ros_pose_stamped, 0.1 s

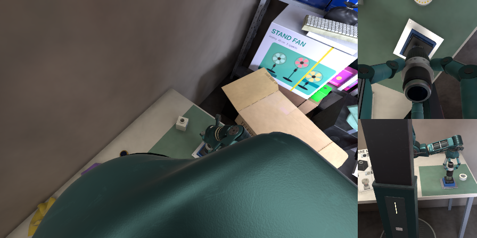R 188 -318 157, 1 0 -100, -98 -19 0, 45, tips 0 -30 152, 26 15 152, -27 15 152. Base. Camera 80 -40 915, 37 -28 -89, -61 -79 0
pose: {position: {x: 0.1880, y: -0.3177, z: 0.1570}, orientation: {x: 0.772, y: -0.636, z: 0.003, w: 0.000}}
gripper: {position: 0.0445}
thumb: {thumb_x: 0.0000, thumb_y: -0.0304, thumb_z: 0.1520}
index: {index_x: 0.0264, index_y: 0.0152, index_z: 0.1518}
middle: {middle_x: -0.0266, middle_y: 0.0154, middle_z: 0.1524}
base: {forward: 0.0000, left: 0.0000, turn_left: 0.000}

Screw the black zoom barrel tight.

pose: {position: {x: 0.1880, y: -0.3178, z: 0.1571}, orientation: {x: 0.754, y: -0.657, z: 0.000, w: 0.000}}
gripper: {position: 0.0288}
thumb: {thumb_x: 0.0000, thumb_y: -0.0159, thumb_z: 0.1462}
index: {index_x: 0.0076, index_y: 0.0039, index_z: 0.1431}
middle: {middle_x: -0.0067, middle_y: 0.0040, middle_z: 0.1428}
